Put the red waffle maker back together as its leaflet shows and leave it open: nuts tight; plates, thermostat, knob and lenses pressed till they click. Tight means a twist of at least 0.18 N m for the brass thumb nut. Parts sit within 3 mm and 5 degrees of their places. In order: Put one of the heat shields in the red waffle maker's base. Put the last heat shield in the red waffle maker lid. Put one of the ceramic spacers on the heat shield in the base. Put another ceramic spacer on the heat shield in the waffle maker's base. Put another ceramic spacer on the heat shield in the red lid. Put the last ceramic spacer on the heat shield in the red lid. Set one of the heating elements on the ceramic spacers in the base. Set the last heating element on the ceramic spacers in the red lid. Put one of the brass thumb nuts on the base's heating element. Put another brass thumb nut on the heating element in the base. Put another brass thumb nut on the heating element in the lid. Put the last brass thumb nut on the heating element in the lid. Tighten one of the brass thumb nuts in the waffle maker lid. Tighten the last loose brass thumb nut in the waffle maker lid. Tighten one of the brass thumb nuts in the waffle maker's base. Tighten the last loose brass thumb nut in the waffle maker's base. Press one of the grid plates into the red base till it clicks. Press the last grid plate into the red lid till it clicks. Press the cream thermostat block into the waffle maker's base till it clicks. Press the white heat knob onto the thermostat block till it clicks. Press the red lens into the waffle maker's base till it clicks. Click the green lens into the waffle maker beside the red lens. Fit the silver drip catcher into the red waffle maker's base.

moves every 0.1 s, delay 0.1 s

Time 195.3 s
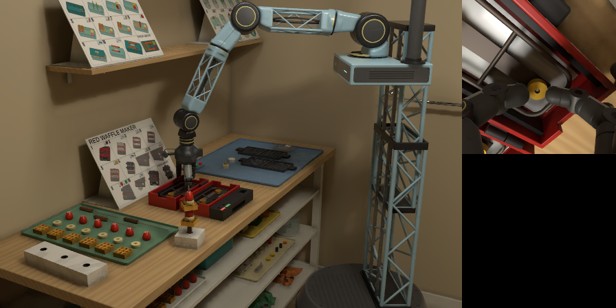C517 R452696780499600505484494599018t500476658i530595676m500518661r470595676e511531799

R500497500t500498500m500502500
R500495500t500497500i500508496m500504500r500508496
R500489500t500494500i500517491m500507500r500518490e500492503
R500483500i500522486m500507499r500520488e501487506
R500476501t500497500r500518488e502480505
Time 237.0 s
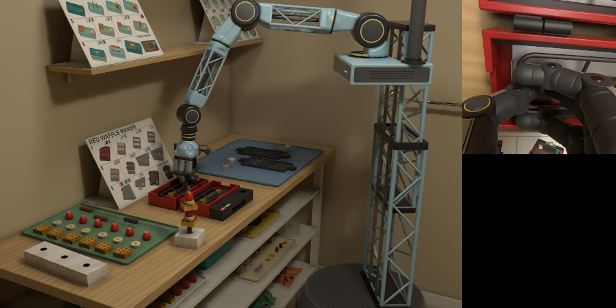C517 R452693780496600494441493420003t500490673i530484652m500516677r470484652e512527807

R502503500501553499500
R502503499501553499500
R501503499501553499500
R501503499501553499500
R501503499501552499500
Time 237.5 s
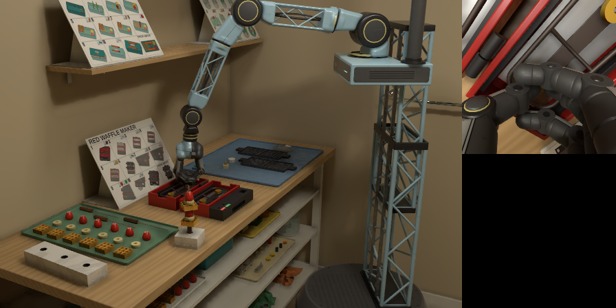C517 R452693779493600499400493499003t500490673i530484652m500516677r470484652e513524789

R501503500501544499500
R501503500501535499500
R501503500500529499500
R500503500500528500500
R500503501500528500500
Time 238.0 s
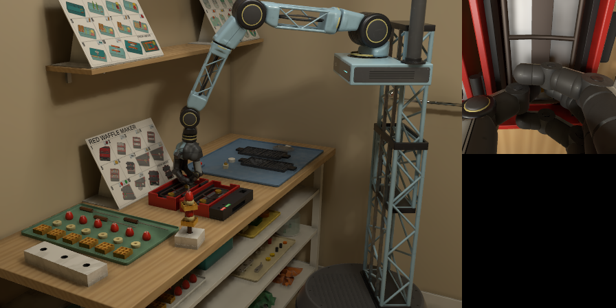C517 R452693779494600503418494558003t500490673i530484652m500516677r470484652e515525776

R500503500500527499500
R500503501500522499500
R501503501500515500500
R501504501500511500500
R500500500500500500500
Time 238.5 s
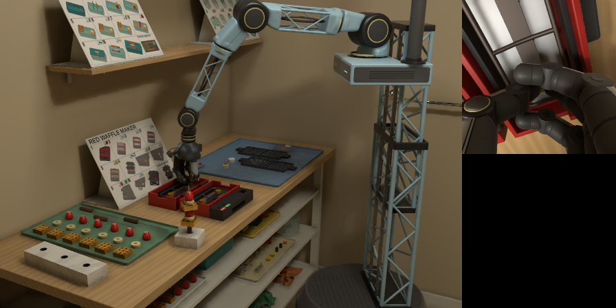C517 R452693778496600505441494580004t500490673i530484652m500517678r470484652e516527770

hold
hold
hold
hold
R500501501500501500500
R500502501500507500500
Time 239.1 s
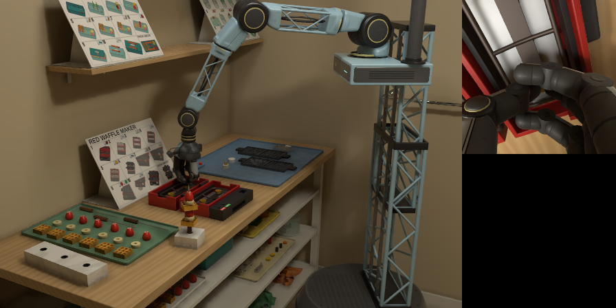C517 R452693778496600505439494579004t500490673i530484652m500517678r470484652e516526771

R500503502500513499500
R500504502500515499500
R501504502500513500500
R501504502500508500500
hold
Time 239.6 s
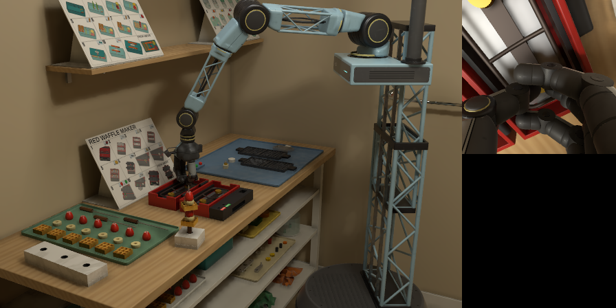C517 R452693778497600505454494589004t500490673i530484652m500517678r470484652e517528768

hold
R501504502500504500500
R501504502500507500500
R501504502500508499500
R501504502500506499500
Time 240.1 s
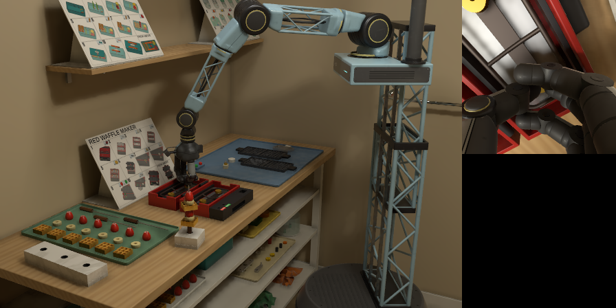C517 R452693778497600506460494591004t500490673i530484652m500517678r470484652e517528767

hold
R501503502500502500500
hold
hold
Rt500494502i500525522m500501500r500525522
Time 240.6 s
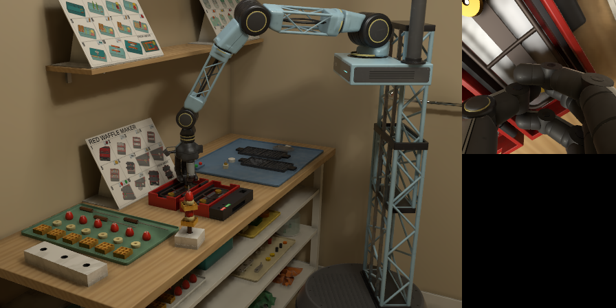C517 R452693778497600506463494593004t500490673i530484652m500517678r470484652e517528766

R500502502t500492503i500531527m500498501r500531527
R500500502t500494503i500530521m500500501r500530521
R501497500500499499500t500499501i500515507m500500501r500515507
R500489499500493500500t500496502i500504502m500499500r500507504
R498482497500484500500t500497501r500504503
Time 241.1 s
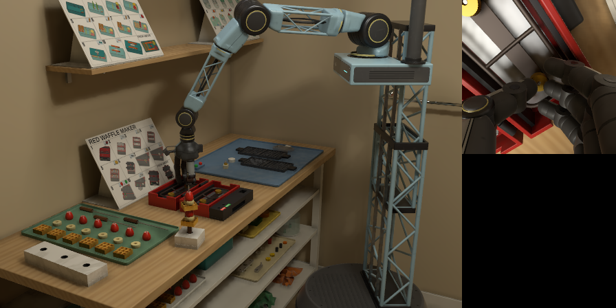C517 R452692779498600506462494592007t500486675i530516678m500516678r470514677e517527766

R497478495500472500500r500500501
R497482493500462500500i500499500
R495489492500455500500r500499499
R495495492500452499500
R495499491499451499500
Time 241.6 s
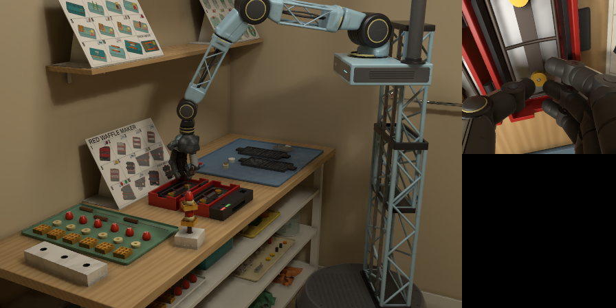C517 R450684775495600504417493555009t500483676i530515678m500515678r470515678e516518774

R494499491499451500500
R495500492499452500500
R495500491500452500500
R495500491500451500500
R495500491499451500500
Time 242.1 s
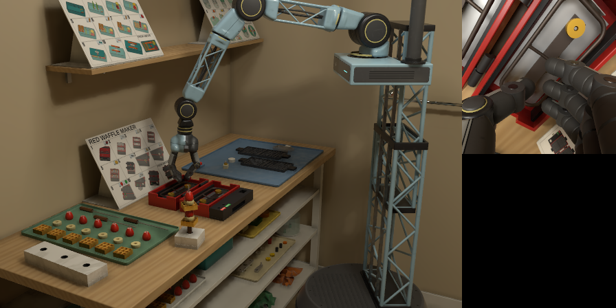C517 R448684770494600499404494471009t500483676i530515678m500515678r470515678e514519788

R495501492499451499500
R494501492499452499500
R494500491499452500500
R495500491499451500500
R496500491500451500500
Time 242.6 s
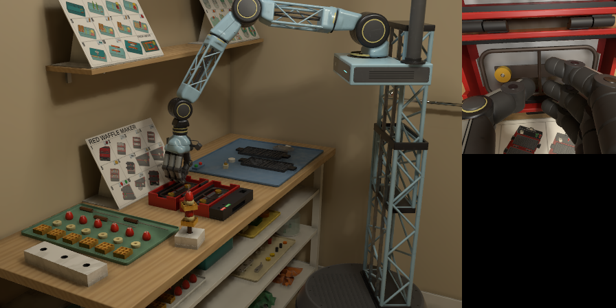C517 R445684766498600494460494408009t500483676i530515678m500515678r470515678e512526801

R494500491500451500500
R495501490499452500500
R495500490499452500500
R495500491499452500500
R494500491500453500500
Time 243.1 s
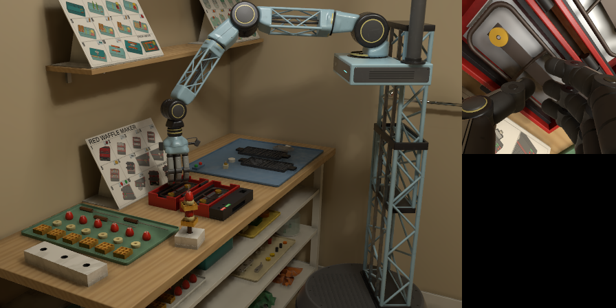C517 R442684761503600494544494411009t500483676i530515678m500515678r470515678e511536808

R495502491500453500500
R495502491500453500500
R495503491499454500500
R495504490499454501500
R496505491499455501500e501523505
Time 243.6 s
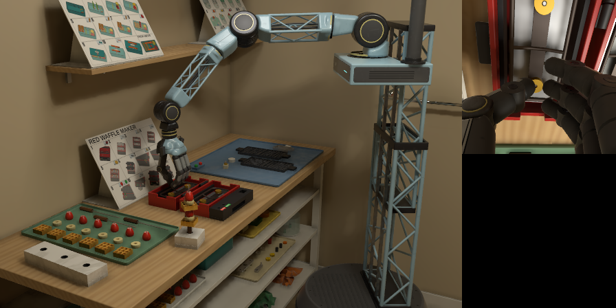C517 R439685757507600498596493473009t500483676i530515678m500515678r470515678e511545807

R496506491500457501500e501526504
R496506495500465500500e502519500
R497504494500474500500
R499502496500485500500
hold
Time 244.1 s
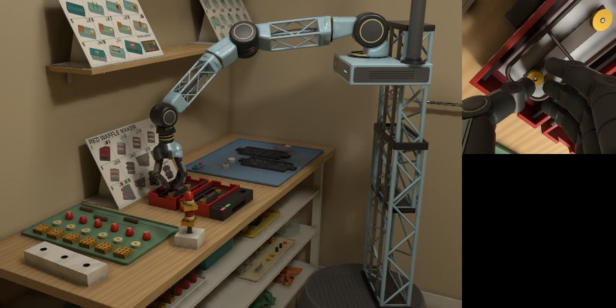C517 R437687753506600502594493534009t500483676i530515678m500515678r470515678e511554806

hold
hold
hold
R500500500
R500500500
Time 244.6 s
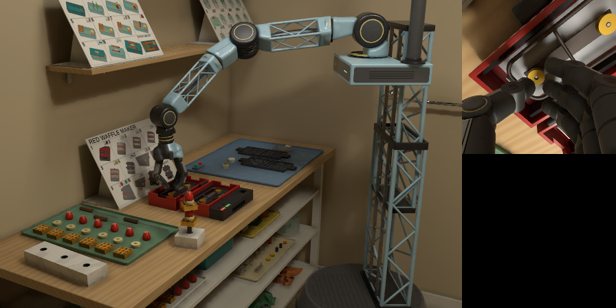C517 R437687753506600502593494536009t500483676i530515678m500515678r470515678e511553806

hold
R500500499
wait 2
Ri500497500r500496500
Ri500483493r500483493
Ri500483492r500483492
Ri500483492r500483492
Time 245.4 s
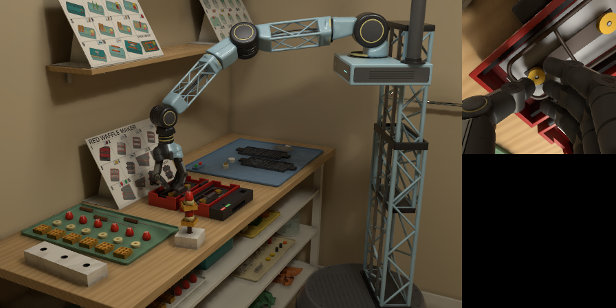C517 R437687753506600502593494536009t500483676i530506675m500515678r470505675e511554806

Ri500489493r500489493
Ri500492494r500492494
Ri500495495r500495495
Ri500496495r500496495
Ri500497495r500497495
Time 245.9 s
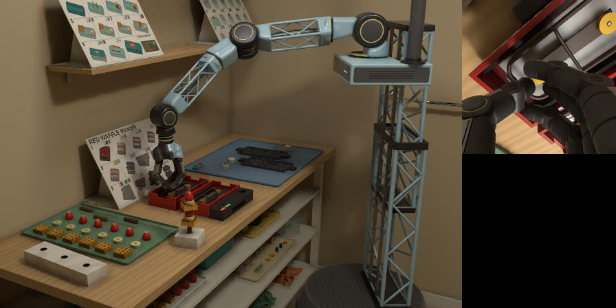C517 R437687753506600502593494536009t500483676i530489663m500515678r470489663e511554806

Ri500497495r500497495
Ri500497495r500498495
Ri500497495r500498495
R500501500i500498495r500498495
R499504500i500498495r500498495
R499509501i500498496
R499511501r500499498
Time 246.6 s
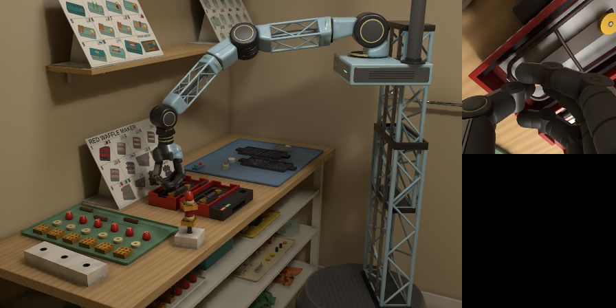C517 R437689753506600502593494536009t500483676i530484653m500515678r470484652e511555805

R500512500
R500509500500503501500i500500499
R500507500500507501500
R501505500500516500500
R501505500500526500500
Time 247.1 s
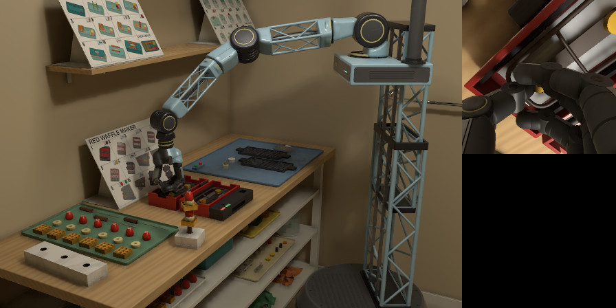C517 R437692753506600501597494526009t500483676i530484651m500515678r470484652e512558804

R501505500501537500500e499490488
R501504500501544500500e499484483
R501504500500547500500e498487487
R500504500500548500500
R500504500500548500500
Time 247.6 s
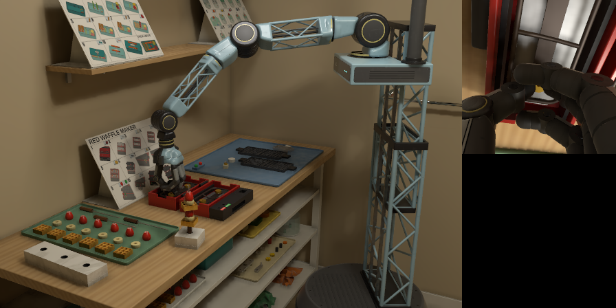C517 R437692753505600497588494454009t500483676i530484651m500516678r470484652e511551800

R501504500500548500500
R501504499500548500500
R500504500500548500500
R500504500500548500500
R500504500500548500500
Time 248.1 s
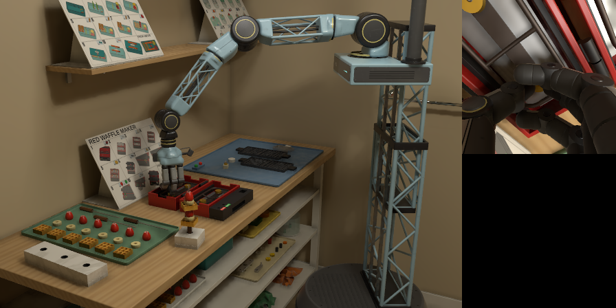C517 R437692753501600494524494403009t500483676i530484651m500515678r470484652e511545796

R500504500500548500500
R500504500501547500500
R500504500501547499500
R501504499500548500500
R501504500500550500500
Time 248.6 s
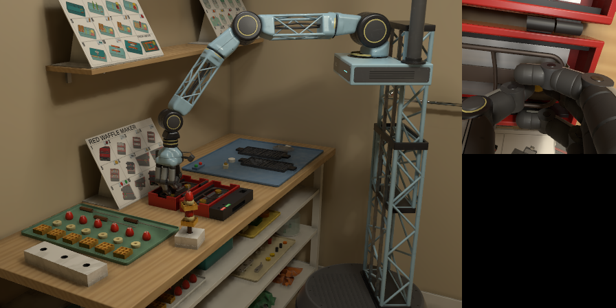C517 R437692753497600495445494417009t500482676i530484651m500515678r470484652e512539787

R501504500500550500500
R500504500501550500500
R500504500501550500500
R500504500501550500500
R500504500500551500500
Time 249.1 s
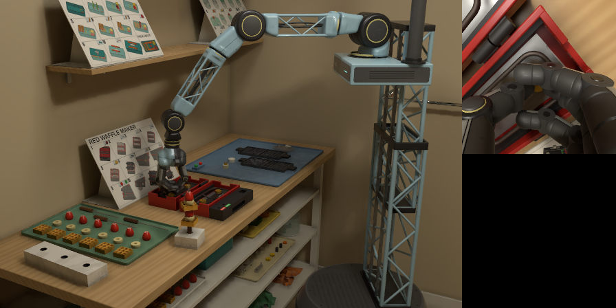C517 R437692753494600499401494490009t500482676i530484651m500514678r470484652e514537773

R500504500500552500500
R500504499501552500500
R500504499501551500500
R500504499501550501500
R500504500501550501500
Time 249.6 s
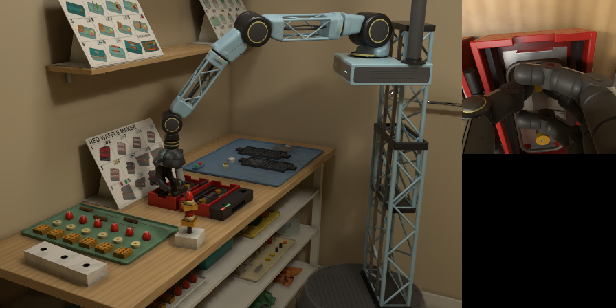C517 R437693753496600504430494571009t500482676i530484651m500515678r470484652e518540760

R500504500500550500500
R499504500500550500500
R499504500501550500500
R500504500501550500500
R500504500501550500500
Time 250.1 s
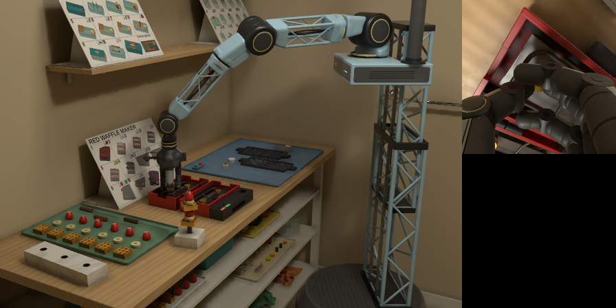C517 R437693753501600506510494599010t500482676i530484651m500515678r470484652e521545752

R500504500500550501500
R500505501500550501500
R500504500500550500500
R500504500500551500500
R500505501500551500500
